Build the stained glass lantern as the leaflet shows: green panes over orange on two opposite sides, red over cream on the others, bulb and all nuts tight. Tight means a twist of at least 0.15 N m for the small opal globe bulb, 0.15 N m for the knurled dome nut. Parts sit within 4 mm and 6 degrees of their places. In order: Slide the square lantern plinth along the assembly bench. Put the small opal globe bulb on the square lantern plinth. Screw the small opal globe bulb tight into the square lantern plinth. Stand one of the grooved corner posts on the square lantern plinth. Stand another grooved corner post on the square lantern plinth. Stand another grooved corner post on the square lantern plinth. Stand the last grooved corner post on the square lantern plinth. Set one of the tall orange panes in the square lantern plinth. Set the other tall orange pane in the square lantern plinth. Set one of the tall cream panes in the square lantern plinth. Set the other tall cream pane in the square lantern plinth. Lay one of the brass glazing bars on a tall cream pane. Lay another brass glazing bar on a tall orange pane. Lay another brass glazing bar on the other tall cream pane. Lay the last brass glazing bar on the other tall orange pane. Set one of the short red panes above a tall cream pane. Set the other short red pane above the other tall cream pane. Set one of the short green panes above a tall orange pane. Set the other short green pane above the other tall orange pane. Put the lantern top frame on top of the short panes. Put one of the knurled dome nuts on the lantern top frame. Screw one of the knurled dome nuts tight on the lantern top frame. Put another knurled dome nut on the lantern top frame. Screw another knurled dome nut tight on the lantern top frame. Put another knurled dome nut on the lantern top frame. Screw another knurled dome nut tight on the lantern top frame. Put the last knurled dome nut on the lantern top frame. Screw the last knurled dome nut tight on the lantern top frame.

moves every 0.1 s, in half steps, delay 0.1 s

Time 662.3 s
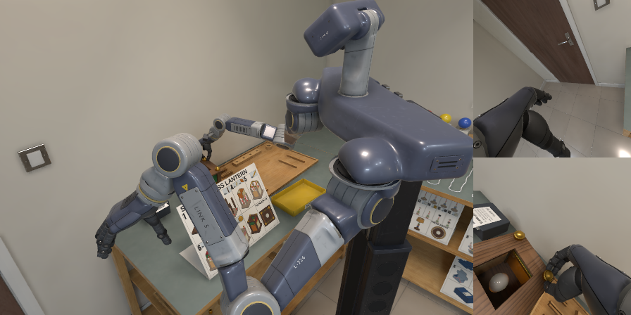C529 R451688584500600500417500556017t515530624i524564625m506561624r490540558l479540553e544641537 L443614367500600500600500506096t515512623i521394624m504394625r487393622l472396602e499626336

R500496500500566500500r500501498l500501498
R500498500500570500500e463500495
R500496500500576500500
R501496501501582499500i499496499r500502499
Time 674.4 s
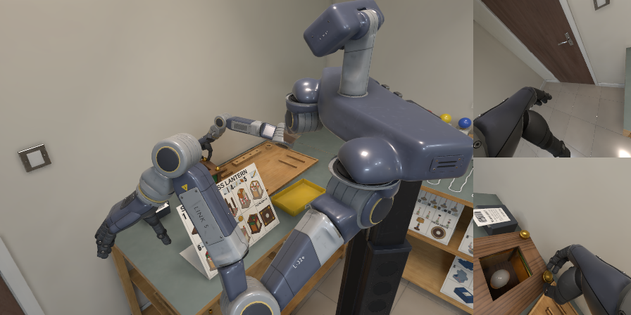C529 R451688584500600500407500536025t514526624i524567625m506566624r490541559l478540553e544640538 L442614367500600500600500506096t515512623i521394624m504394625r487393622l472396602e499626336

R503498497500496500500t500502500i500499500m500499500
R503498497499508501500t501510497i499495498m500496498r500501499l500500499
R501498499500520500500t502519494i499491497m500493497r500500497l501500497e504502501
R501498499500532500500t503522492i498488496m499491496
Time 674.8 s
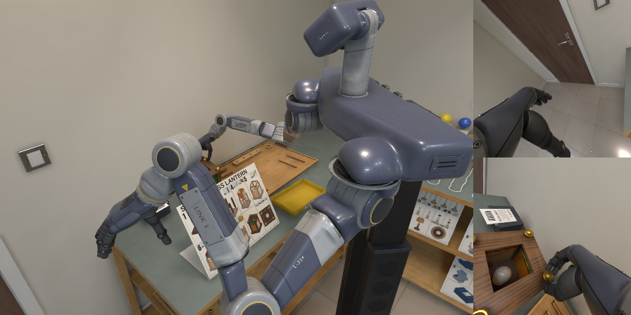C529 R451688584500600500405500531019t515529625i524564626m506562625r490540566l479539559e543640538 L443614367500600500600500506096t515512623i521394624m504394625r487393622l472396602e499626336

R501496499500544500500m499493497r500500497l501501497
R501496499500550500500t504521493i498487496m500492497r500500497
R500496500501550501500l500500498
R500496500501542501500r500500497l500500498
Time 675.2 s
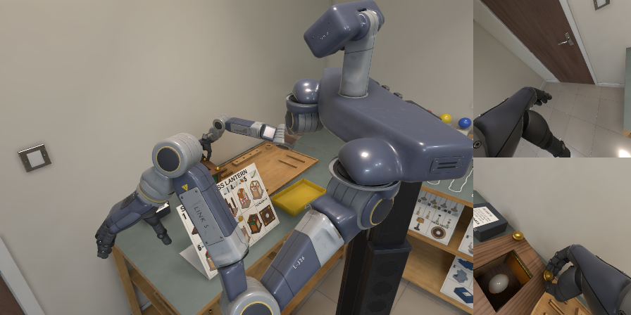C529 R451688584500600500419500558016t513531624i524563625m506560624r490540562l479540556e544642537 L443614367500600500600500506096t515512623i521394624m504394625r487393622l472396602e499626336

R500496497500528500500t506521492l500500498
R501496499500516500500t508522492r500501497l500501498
hold
R500496500501502499500
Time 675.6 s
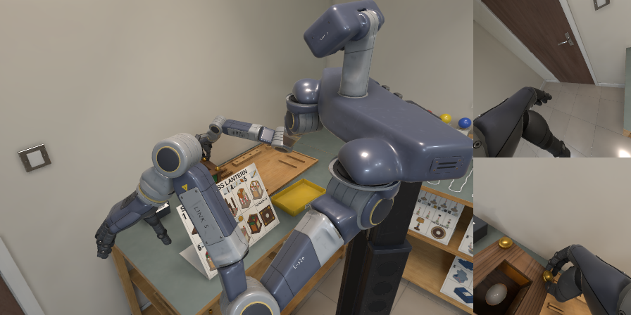C529 R451688584500600500434500575014t511531624i525562625m507559624r490540559l479540553e542643535 L443614367500600500600500506096t515512623i521394624m504394625r487393622l472396602e499626336

Rt509521493r500501498l500501498
R499496499500500500500
R500496497500506500500
R500496497500520500500t510522492m499494497r499502499e490494502
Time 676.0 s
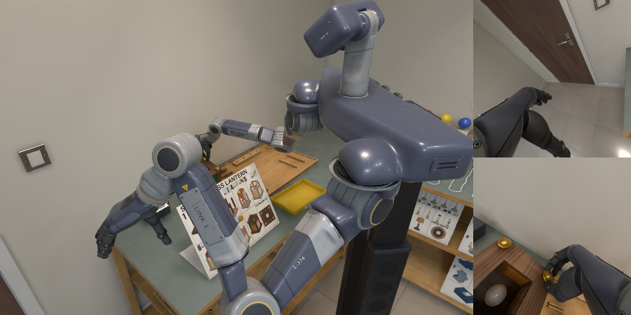C529 R451688584500600500435500576015t512531624i525562625m507559624r490541556l478541551e542643535 L443614367500600500600500506096t515512623i521394624m504394625r487393622l472396602e499626336

R500496497500532500500
R500496497500540500500
R499496499500536500500
R499496499500520500500
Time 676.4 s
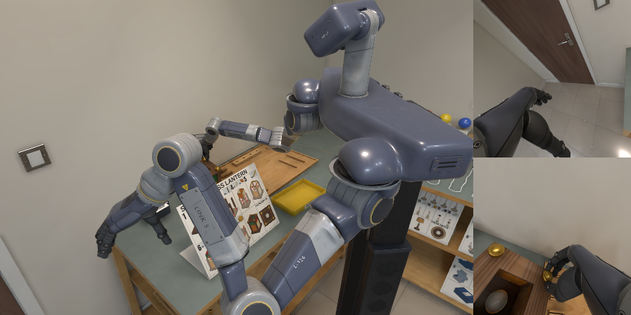C529 R451688584500600500453500588014t513531624i525562625m506558623r490543556l478541551e539643535 L443614367500600500600500506096t515512623i521394624m504394625r487393622l472396602e499626336

hold
hold
R497496497501516501500t510522492i497487495m500496498
R497496497501532501500
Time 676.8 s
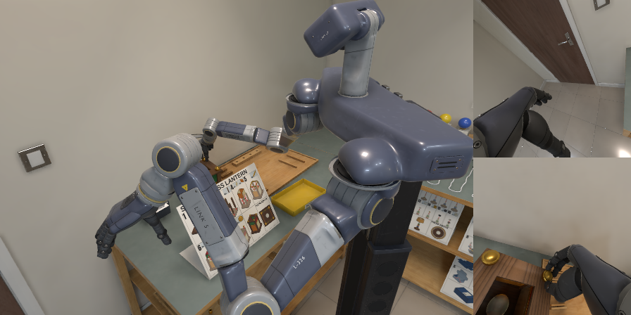C529 R451688584500600500461500592014t513531624i525562625m506558623r490543556l478541551e537643534 L443614367500600500600500506096t515512623i521394624m504394625r487393622l472396602e499626336

R497496497500538500500
R497496497500538500500
R497496497500526500500t512522492
hold
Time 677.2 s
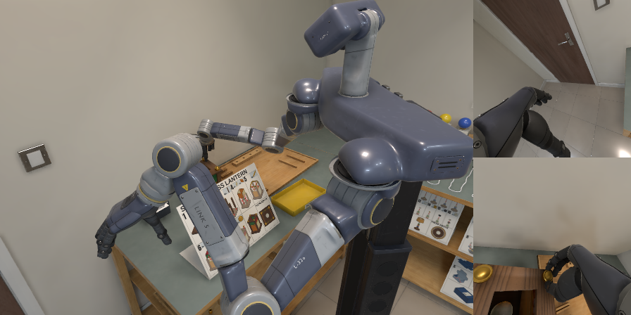C529 R451688584500600500486500599014t512531624i525562625m506559623r490543556l478541551e531642533 L443614367500600500600500506096t515512623i521394624m504394625r487393622l472396602e499626336

hold
R499496499500516500500
R497496497500532500500e466482501
R497496497500540500500t514522492
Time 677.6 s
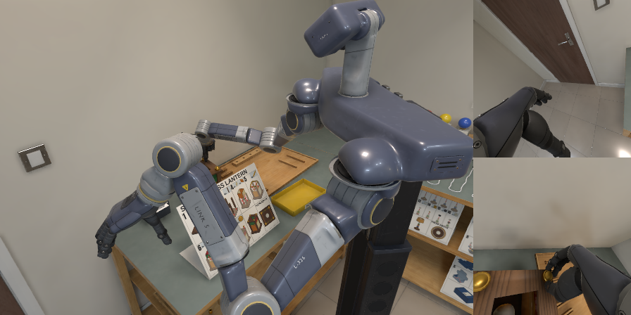C529 R451688583500600500495500600014t512531624i525562625m506559623r490543556l478541551e529642533 L443614367500600500600500506096t515512623i521394624m504394625r487393622l472396602e499626336

R497496497500540500500
R499496499500526500500
R499496499
hold
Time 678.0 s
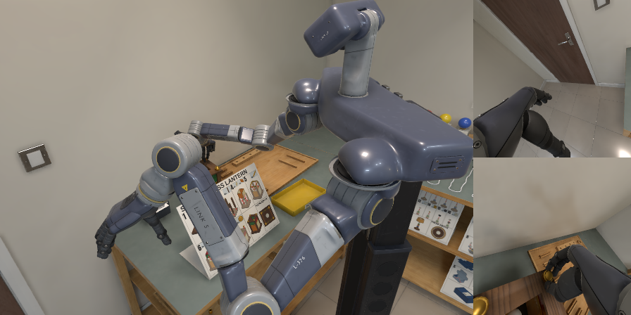C529 R451688583500600500520500598014t512531624i525562625m506559624r490543556l478541551e521639532 L443614367500600500600500506096t515512623i521394624m504394625r487393622l472396602e499626336

Rt515522492i496486495m500494498
R499496499499502501500
R499496499500508503500
R499496499501516501500
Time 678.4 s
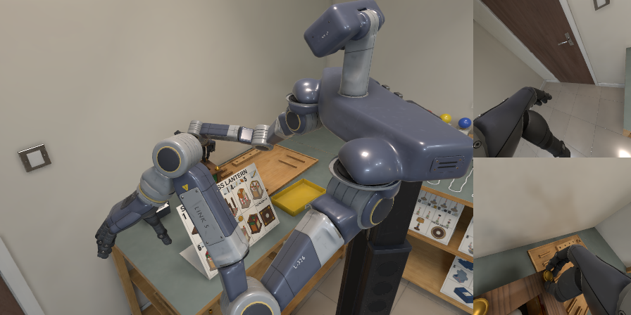C529 R451688583500600500520500598015t512531624i524563625m506559624r490543556l478541551e521638532 L443614367500600500600500506096t515512623i521394624m504394625r487393622l472396602e499626336

R499496499500520500500
R497496500500522500500
R497496500500514500500
Rm500498499
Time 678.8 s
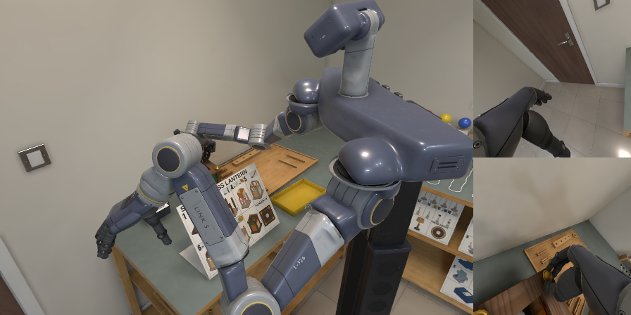C529 R451688583500600500532500595014t513531624i523563625m506558623r490543556l478541551e517637531 L443614367500600500600500506096t515512623i521394624m504394625r487393622l472396602e499626336

hold
hold
R496498499499508501500
R496498499499518501500
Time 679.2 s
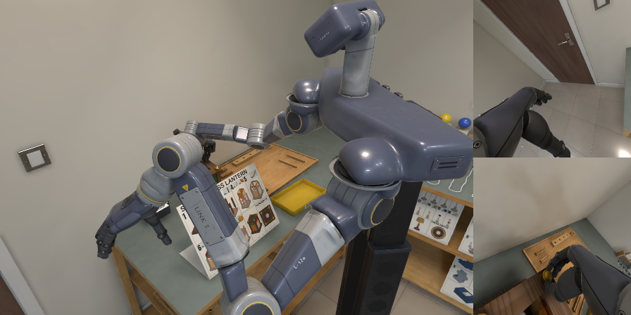C529 R451688583500600500535500594014t513531624i523563625m506557623r490543556l478541551e516636531 L443614367500600500600500506096t515512623i521394624m504394625r487393622l472396602e499626336

R494496500501522501500
R494496500501520501500
R496496499499512501500
R497498500
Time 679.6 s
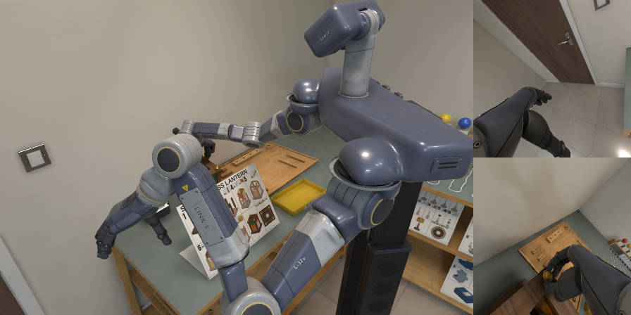C529 R451688583500600500549500587015t515531624i523564625m506558623r490543556l478541551e512634530 L443614367500600500600500506096t515512623i521394624m504394625r487393622l472396602e499626336

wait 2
R497496500t509517494i498488496m500497499
Rt503506499i499496499m500499500
Rt500499500i500501500m500501500
Rt500498500i500502500m500502500
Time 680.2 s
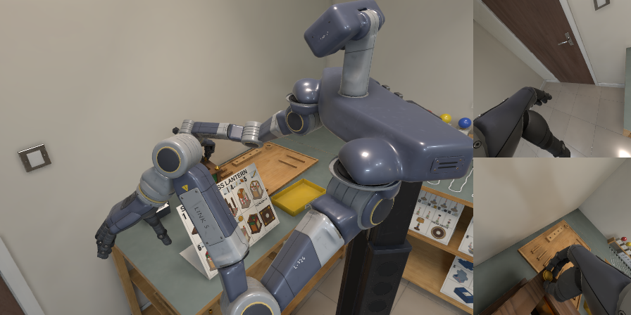C529 R451688583500600500549500587016t515531624i523564625m506559624r490543556l478541551e511633530 L443614367500600500600500506096t515512623i521394624m504394625r487393622l472396602e499626336

Rt501497500i500503500m500503500
R500494500500500500500t501497500i500504500m500504500
R501482499t501493500i500505500m500509500r500498504l500500503
R506468500t501496500i500502500m501508501r500499503l500499503
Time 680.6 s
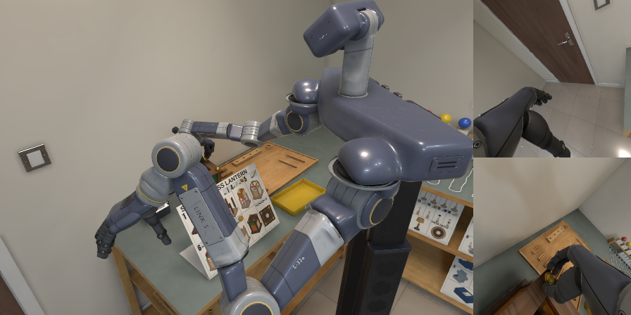C529 R450687584500600500550500587025t515526624i523568625m506564624r490543556l478541551e511633530 L442614367500600500600500506096t515512623i521394624m504394625r487393622l472396602e499626336

R519456509t500494500i500505500m501509501r500498507l501498506
R533452523r500500504
R548452537r500500504l500500503e532488528
R556456548r500500502l500500502e538488530
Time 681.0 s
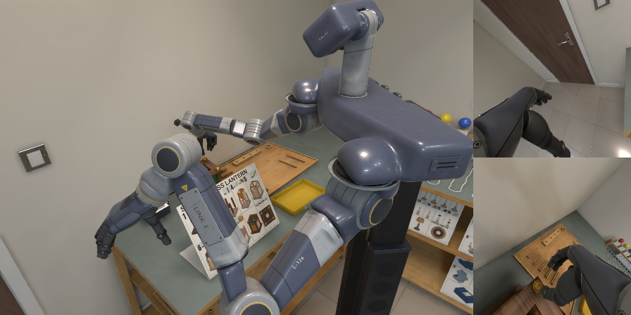C529 R455678587499600500550500587039t515520624i523573625m506574625r490541562l479539557e514632533 L443614367500600500600500506096t515512623i521394624m504394625r487393622l472396602e499626336

R558466550i501501500r500500502e536490526
R552476544r500500502
R540482533l501500501
R529488522r500499501
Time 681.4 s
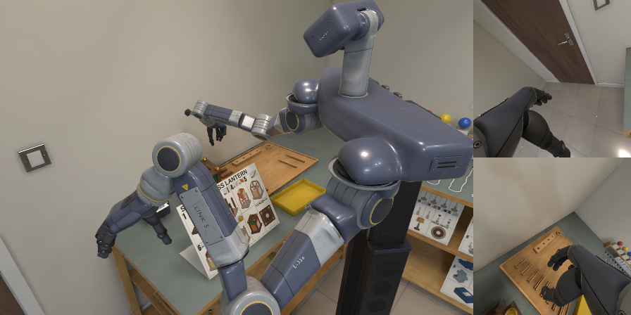C529 R466671598500600500550501587040t515519624i524574625m507574625r490541565l478539559e522630539 L443614367500600500600500506096t515512623i521394624m504394625r487393622l472396602e499626336

R517492511
R507496501r500499501
hold
hold
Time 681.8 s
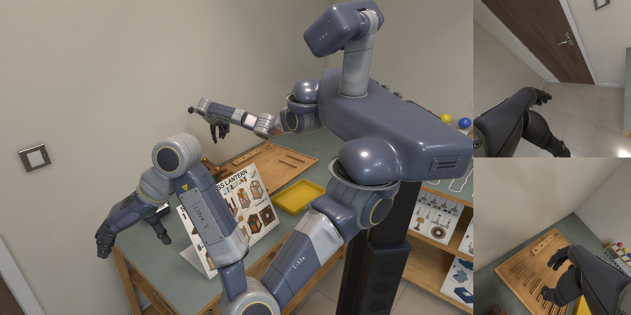C529 R469670601500600500549500587040t515519624i524575625m507574625r490540566l479539559e525630540 L443614367500600500600500506096t515512623i521394624m504394625r487393622l472396602e499626336

hold
hold
hold
hold
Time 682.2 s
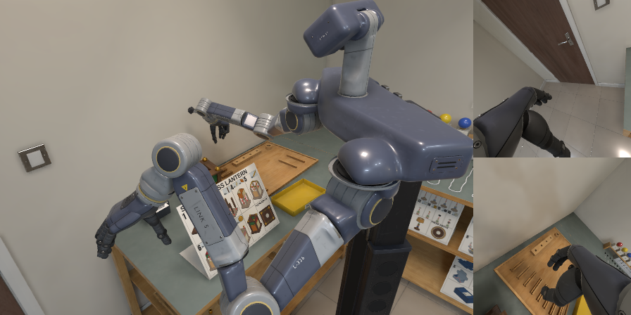C529 R469670601500600500550500587040t515519624i524575625m507574625r490540566l479539559e525630540 L443614367500600500600500506096t515512623i521394624m504394625r487393622l472396602e499626336

hold
hold
hold
hold
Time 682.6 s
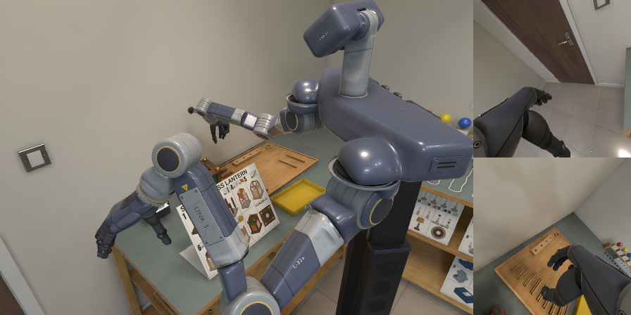C529 R469670601500600500550500587040t515519624i524575625m507574625r490540566l479539559e525630540 L443614367500600500600500506096t515512623i521394624m504394625r487393622l472396602e499626336

done
